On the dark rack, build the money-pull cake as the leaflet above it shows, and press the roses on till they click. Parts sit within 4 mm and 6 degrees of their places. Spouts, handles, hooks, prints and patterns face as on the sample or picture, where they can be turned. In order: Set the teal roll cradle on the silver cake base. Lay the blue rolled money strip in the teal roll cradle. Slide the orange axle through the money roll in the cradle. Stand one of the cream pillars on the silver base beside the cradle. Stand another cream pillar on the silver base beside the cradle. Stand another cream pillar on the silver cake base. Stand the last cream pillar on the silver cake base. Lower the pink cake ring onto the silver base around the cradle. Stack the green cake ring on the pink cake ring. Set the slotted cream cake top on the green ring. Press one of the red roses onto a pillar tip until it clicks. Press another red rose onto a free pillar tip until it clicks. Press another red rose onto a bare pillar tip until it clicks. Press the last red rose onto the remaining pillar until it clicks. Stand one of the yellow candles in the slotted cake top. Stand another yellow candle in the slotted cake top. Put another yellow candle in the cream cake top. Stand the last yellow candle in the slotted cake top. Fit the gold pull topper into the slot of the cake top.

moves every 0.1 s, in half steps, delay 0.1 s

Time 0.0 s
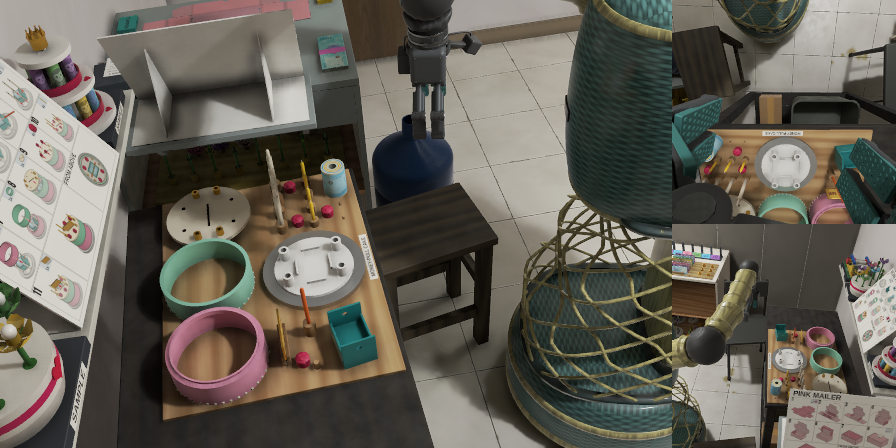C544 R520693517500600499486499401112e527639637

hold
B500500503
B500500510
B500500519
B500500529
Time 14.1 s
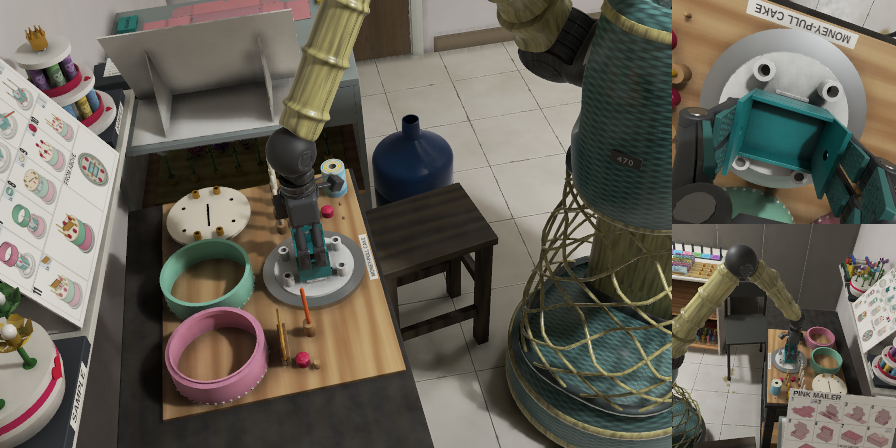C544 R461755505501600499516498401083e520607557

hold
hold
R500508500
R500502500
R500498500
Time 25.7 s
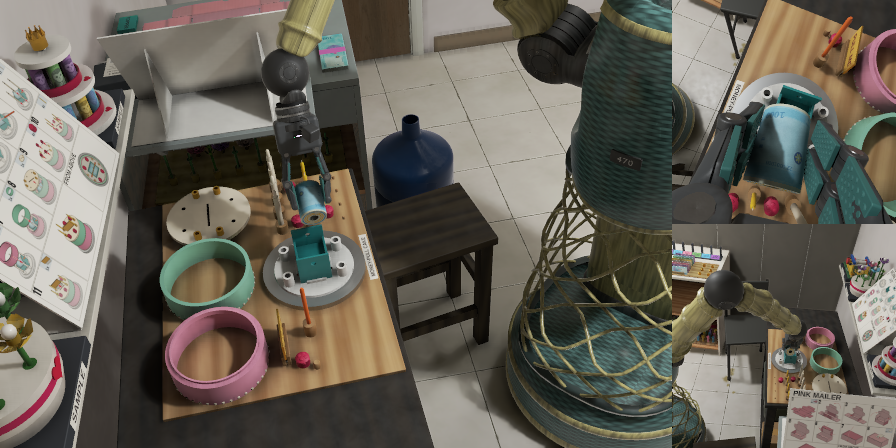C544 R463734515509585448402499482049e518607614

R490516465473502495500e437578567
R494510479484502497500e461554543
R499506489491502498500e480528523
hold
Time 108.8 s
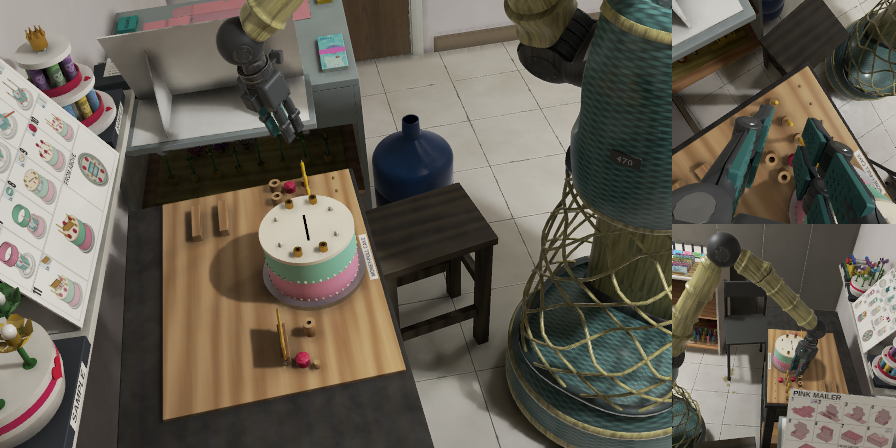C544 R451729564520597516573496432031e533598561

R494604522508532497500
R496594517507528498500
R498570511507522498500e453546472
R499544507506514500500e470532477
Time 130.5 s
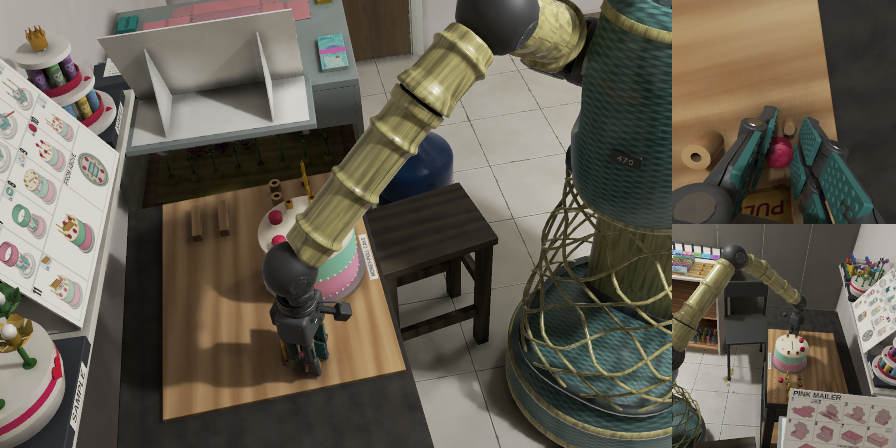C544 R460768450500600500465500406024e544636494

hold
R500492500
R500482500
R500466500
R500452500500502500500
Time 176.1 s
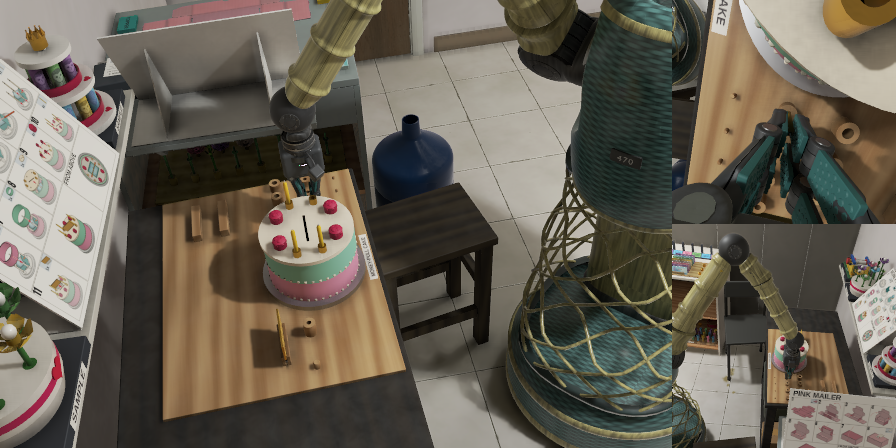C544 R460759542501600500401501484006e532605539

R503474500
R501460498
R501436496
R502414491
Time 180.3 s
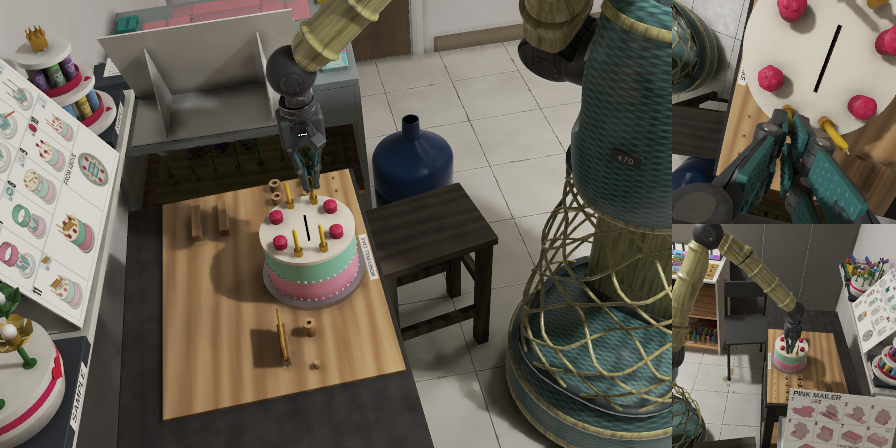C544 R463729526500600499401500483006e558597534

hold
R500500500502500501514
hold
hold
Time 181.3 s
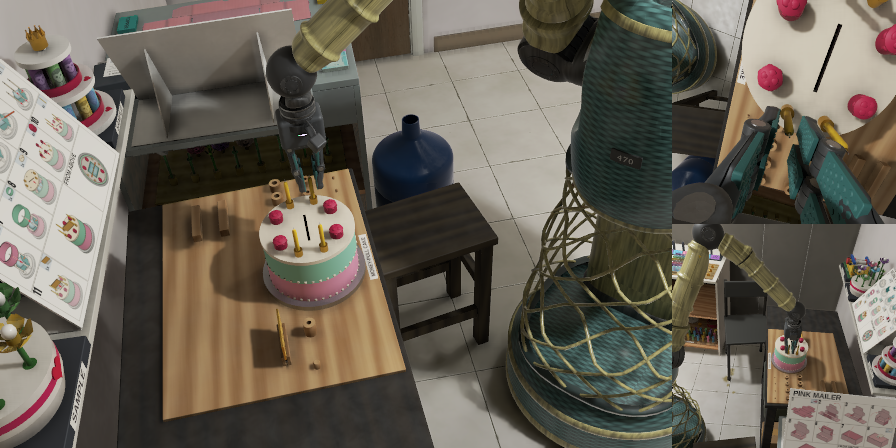C544 R463730526499600499401499483020e558597534

R502478501
R501460498
R501446493
R493440465
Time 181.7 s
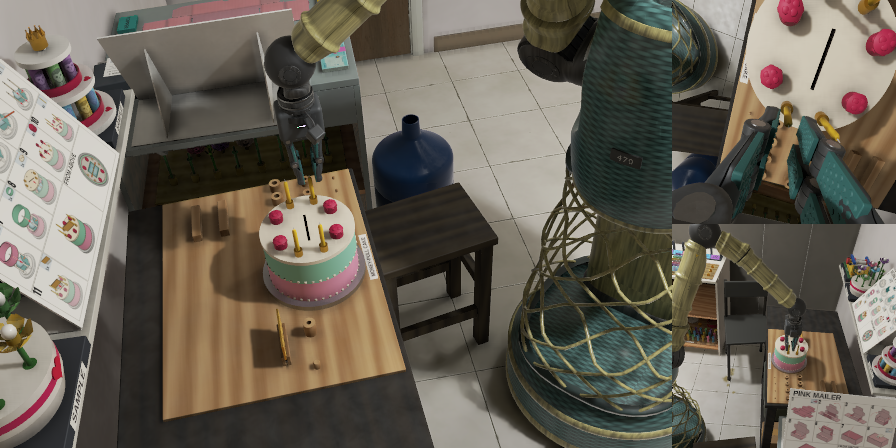C544 R463723526499600499401499483020e561596534

R484442433
R479454411
R477466404
R477480401
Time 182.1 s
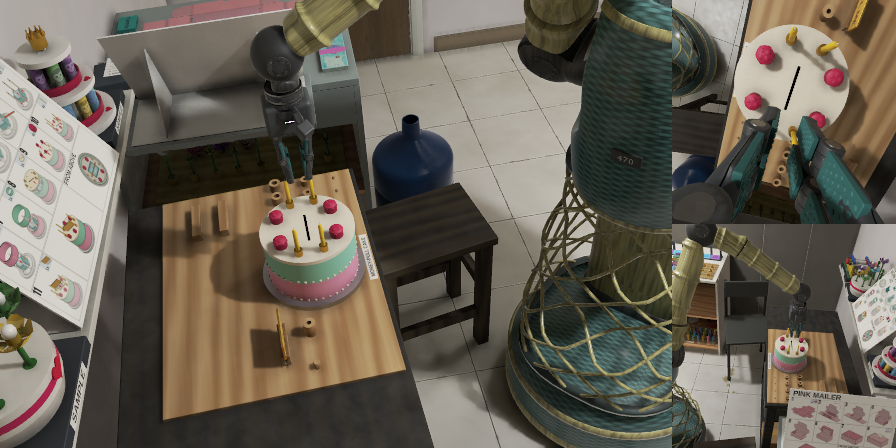C544 R460712511499600500401499483020e566597530

R477492398
R476502397
R476510397
R477526404498500499500
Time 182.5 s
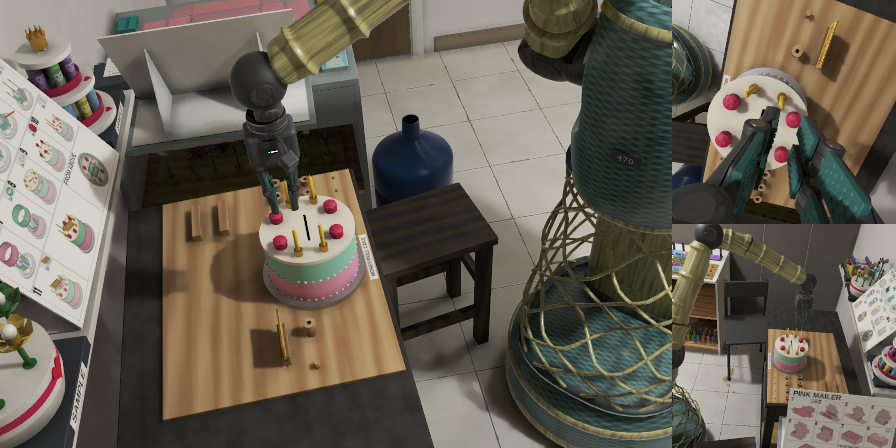C544 R454710489500600500401500483020e563604519

R479544411
R482566426
R486584440
R490594454499502502500
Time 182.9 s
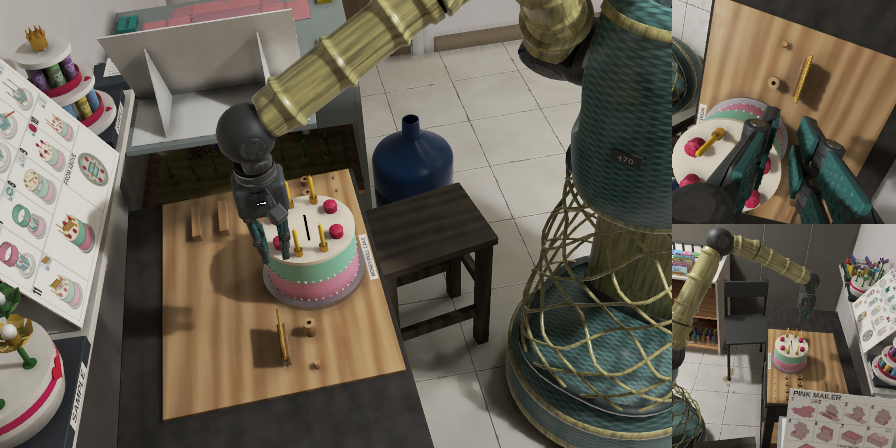C544 R450721471501600500401501483020e555614509

R490598462
R492598467
R492590469
R494568476500500500500
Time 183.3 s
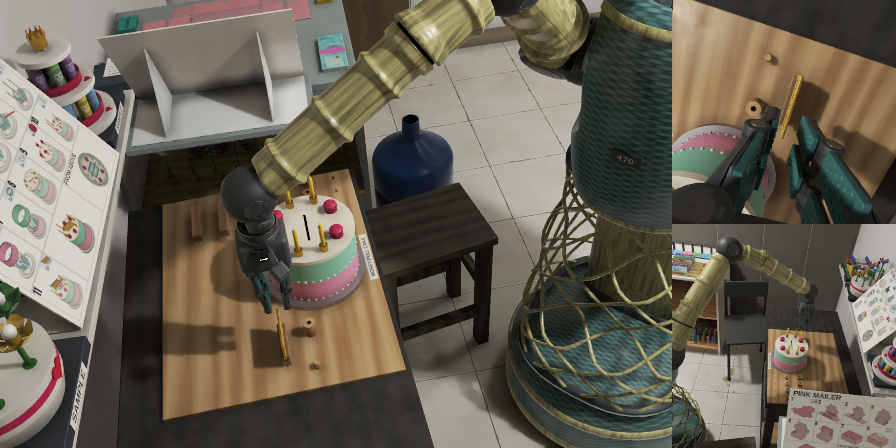C544 R448742462500600500401500484020e547625501

R498542487
R500520494
hold
hold
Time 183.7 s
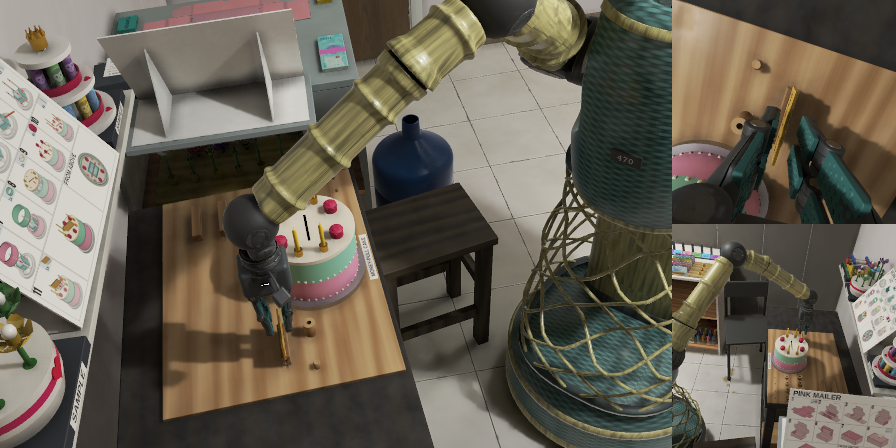C544 R447751459501600500401501484020e544631497

hold
R502514501
R502530501499500502500
R502534501
R500528500
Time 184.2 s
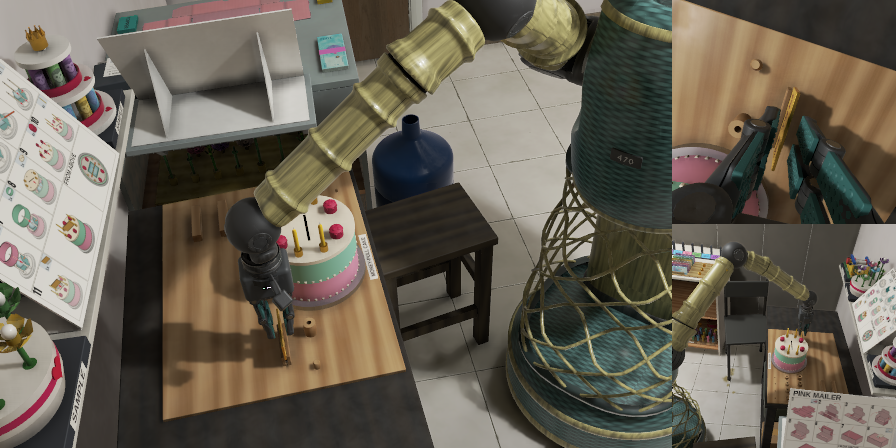C544 R447754459500600500401500484020e543632497

R502514501
hold
hold
R500500500500500500480
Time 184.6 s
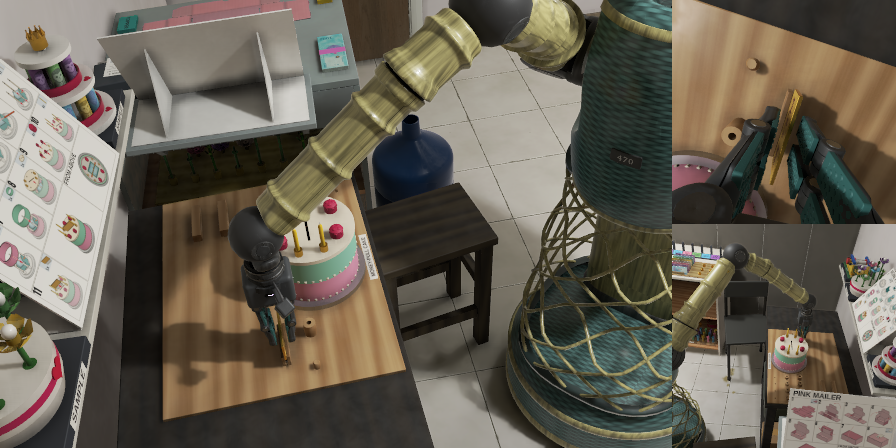C544 R447758460500600499401500484020e542633496

hold
hold
hold
hold
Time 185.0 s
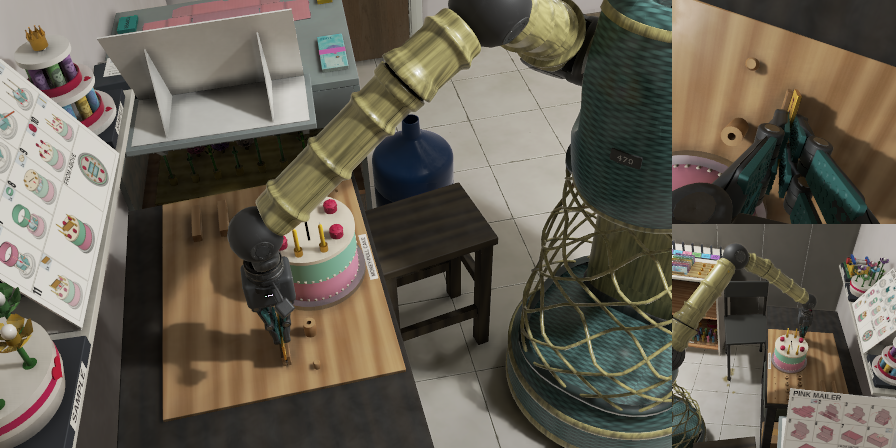C544 R447758460500600499401500484004e541634496

R500496500
R500494500
hold
hold
R503498500
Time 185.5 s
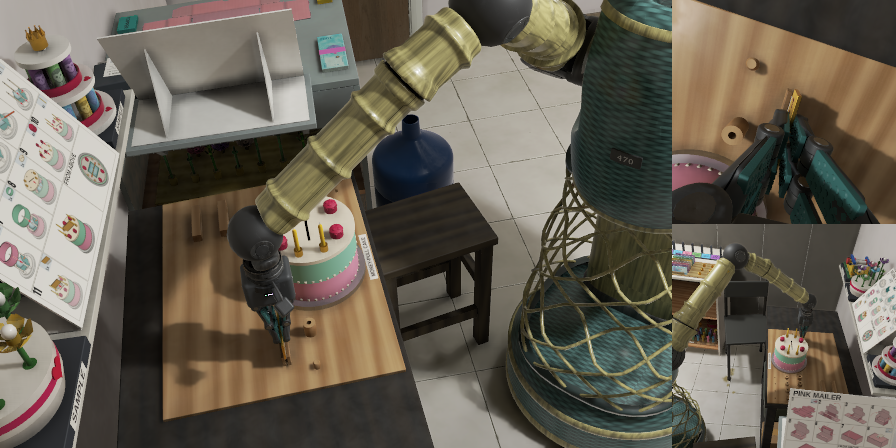C544 R447757460500600499401500484004e542633496

hold
R500498500
R500492500
R500484500
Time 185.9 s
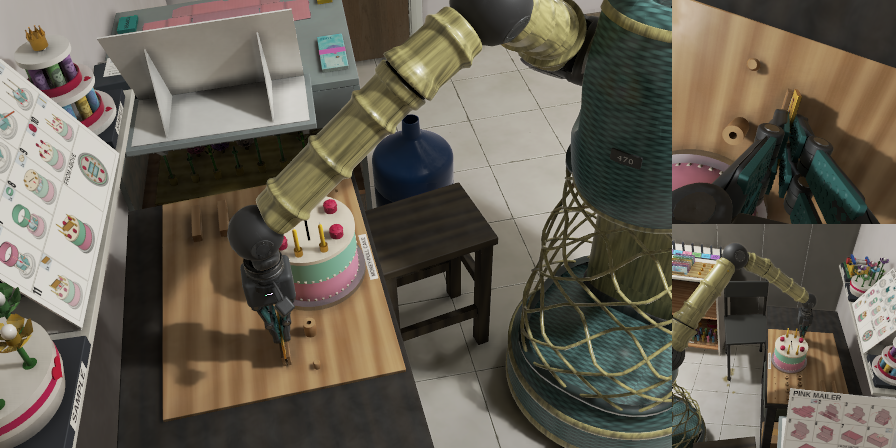C544 R447757459500600499401500484004e542633496

R502468501
R502450501
R500428500
R501410498
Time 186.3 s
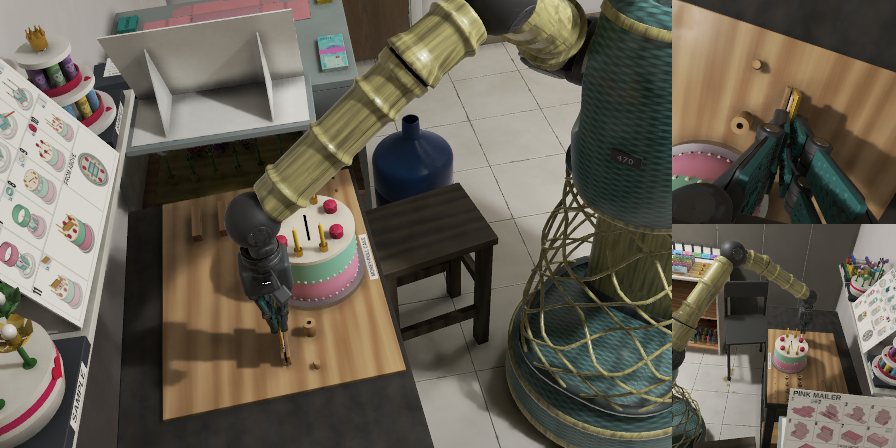C544 R447748460500600499401500484004e544630498

R501400498
R500400500
R500400503
R502402507e527470518
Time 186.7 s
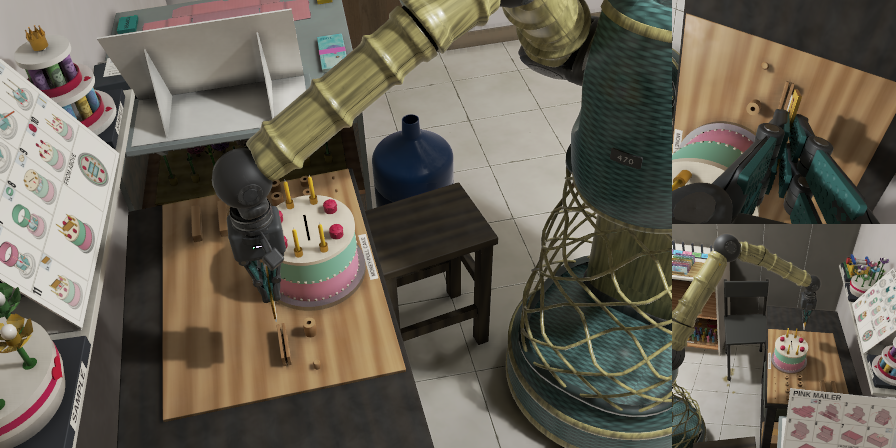C544 R447727460500600499401500484004e549622502

R507406522
R514416542
R519440567
R525464585
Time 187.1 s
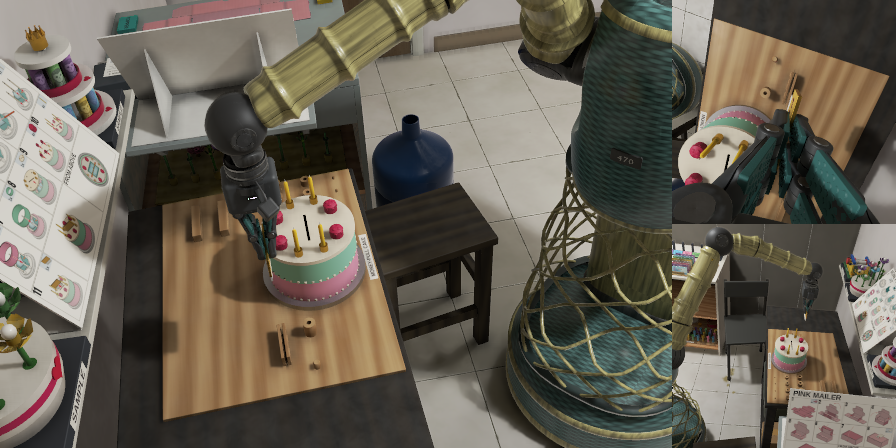C544 R449707466500600499401499484004e556614508

R528486593
R528496596
R528504596
R527514595
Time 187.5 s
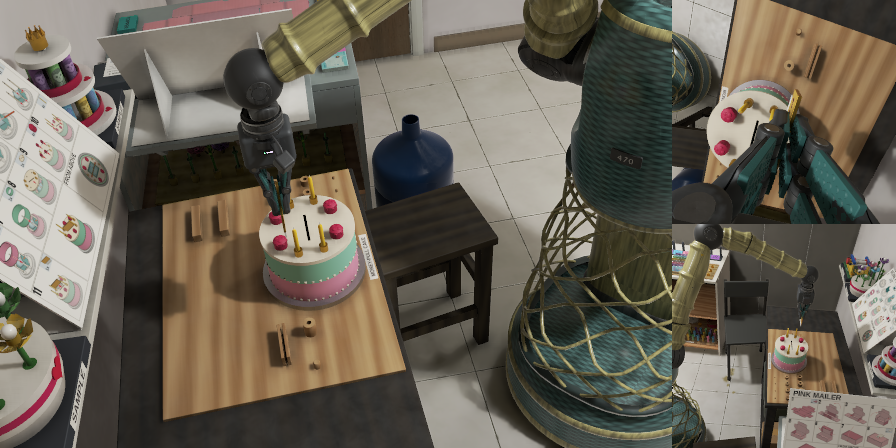C544 R455704487500600499401500484004e563604518

R523536583
R519558570
R512574545
R507578522
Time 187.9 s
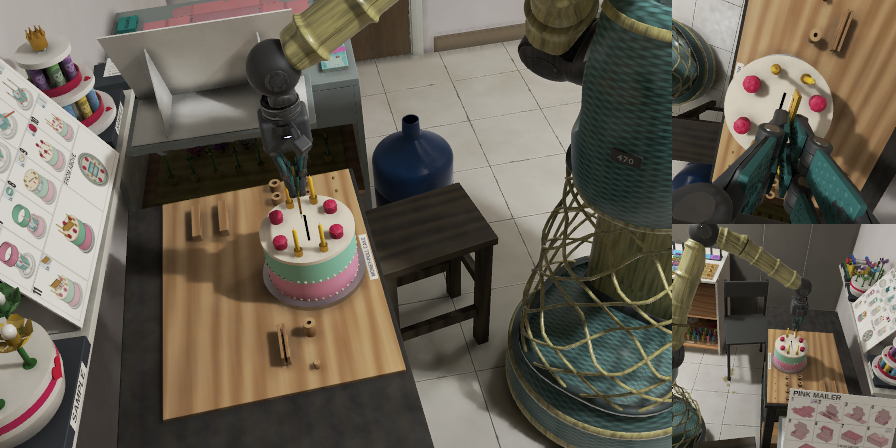C544 R460714504500600499401500484004e565599525

R505564507
R502542501
R500518500
hold
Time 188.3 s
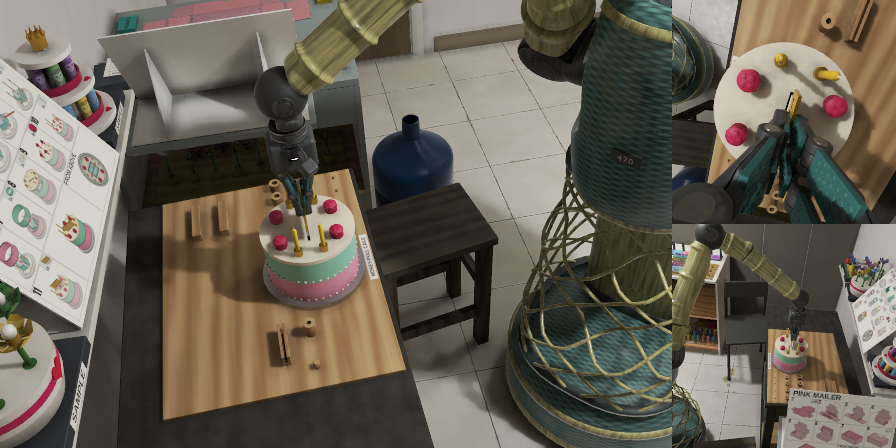C544 R461726506500600500401500484004e560602523

hold
hold
R500504500
R502508501500502500500
R503510500
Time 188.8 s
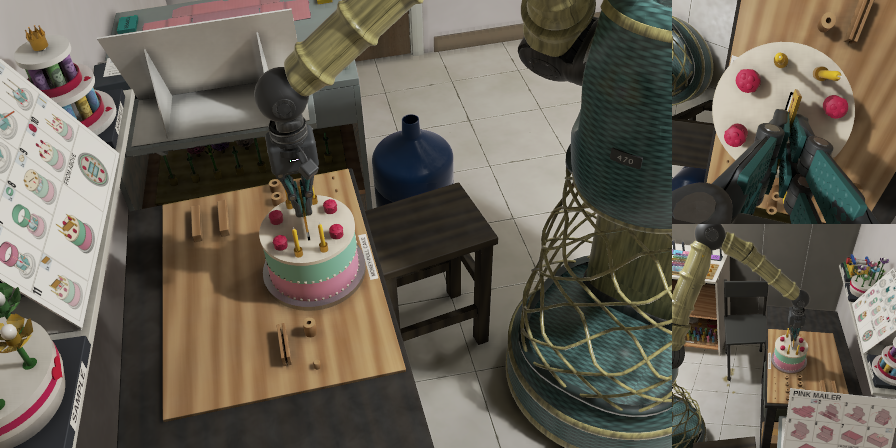C544 R461727506500600499401500484004e560602523

R501510498
R500512500
R500512500
R500510500500500500506
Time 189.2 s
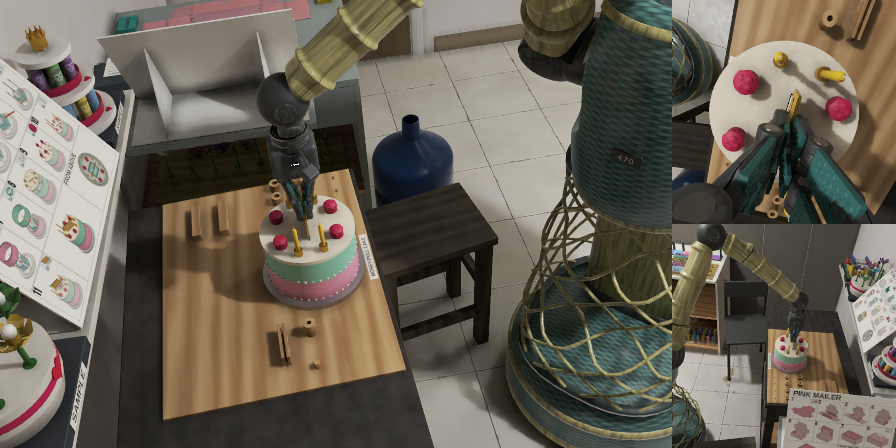C544 R461729506500600500401500485004e559603523

R500510500
R501510498500498500500
R501510498500496500500
R500510500500496500500
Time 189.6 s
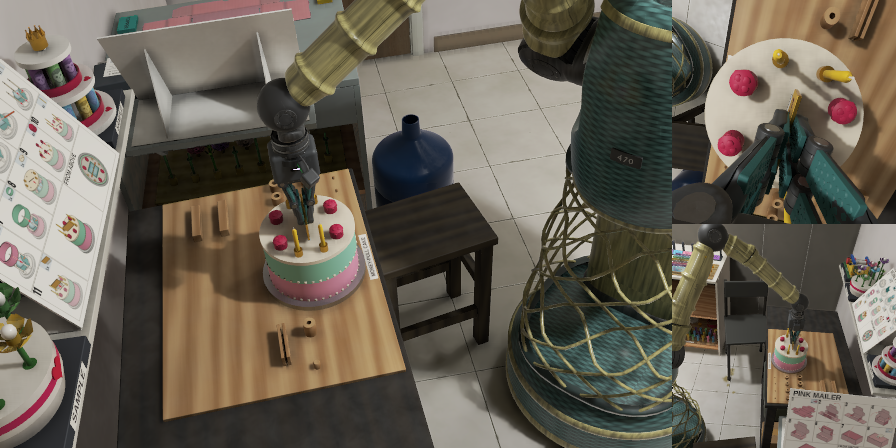C544 R461732505500600500401500485004e557603522

R502510501500496500500
R502510501
R500510500
R500500500
